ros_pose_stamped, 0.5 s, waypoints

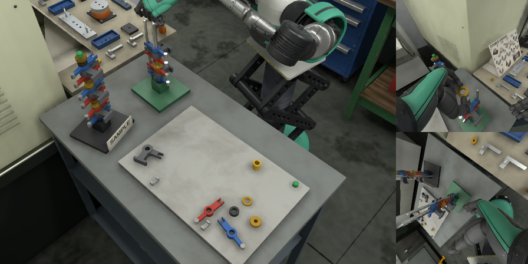R 404 -236 247, -2 99 -17, 40 -15 -90, 96, tips 15 -12 123, 21 106 124, 4 106 125, -13 107 122, -28 104 102. L 509 -85 355, -2 -45 -89, -99 11 -3, 15, tips 17 -25 107, 17 -67 109, 6 -45 63, -10 -43 57, -22 -41 51. Base. Camera 918 925 1079, -31 -55 -77, -86 50 -1
right_pose: {position: {x: 0.4037, y: -0.2360, z: 0.2469}, orientation: {x: -0.746, y: -0.163, z: -0.126, w: 0.633}}
right_gripper: {position: 0.0960}
right_thumb: {thumb_x: 0.0150, thumb_y: -0.0120, thumb_z: 0.1231}
right_index: {index_x: 0.0211, index_y: 0.1057, index_z: 0.1242}
right_middle: {middle_x: 0.0040, middle_y: 0.1062, middle_z: 0.1253}
right_ring: {ring_x: -0.0125, ring_y: 0.1067, ring_z: 0.1216}
right_little: {little_x: -0.0282, little_y: 0.1044, little_z: 0.1022}
left_pose: {position: {x: 0.5090, y: -0.0852, z: 0.3551}, orientation: {x: 0.646, y: -0.727, z: 0.167, w: 0.163}}
left_gripper: {position: 0.0154}
left_thumb: {thumb_x: 0.0172, thumb_y: -0.0251, thumb_z: 0.1068}
left_index: {index_x: 0.0171, index_y: -0.0665, index_z: 0.1086}
left_middle: {middle_x: 0.0063, middle_y: -0.0446, middle_z: 0.0631}
left_ring: {ring_x: -0.0100, ring_y: -0.0429, ring_z: 0.0566}
left_little: {little_x: -0.0216, little_y: -0.0415, little_z: 0.0512}
base: {forward: 0.0000, left: 0.0000, turn_left: 0.000}

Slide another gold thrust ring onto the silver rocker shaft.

right_pose: {position: {x: 0.4037, y: -0.2356, z: 0.2470}, orientation: {x: -0.746, y: -0.163, z: -0.126, w: 0.633}}
right_thumb: {thumb_x: 0.0149, thumb_y: -0.0119, thumb_z: 0.1231}
right_ring: {ring_x: -0.0126, ring_y: 0.1067, ring_z: 0.1216}
right_little: {little_x: -0.0282, little_y: 0.1043, little_z: 0.1022}
left_pose: {position: {x: 0.5056, y: -0.0908, z: 0.3243}, orientation: {x: 0.645, y: -0.729, z: 0.166, w: 0.160}}
left_gripper: {position: 0.0004}
left_thumb: {thumb_x: 0.0163, thumb_y: -0.0272, thumb_z: 0.1050}
left_index: {index_x: 0.0181, index_y: -0.0605, index_z: 0.1057}
left_middle: {middle_x: 0.0063, middle_y: -0.0443, middle_z: 0.0644}
left_ring: {ring_x: -0.0100, ring_y: -0.0419, ring_z: 0.0580}
left_little: {little_x: -0.0212, little_y: -0.0414, little_z: 0.0514}
base: {forward: 0.0001, left: 0.0000, turn_left: 0.000}
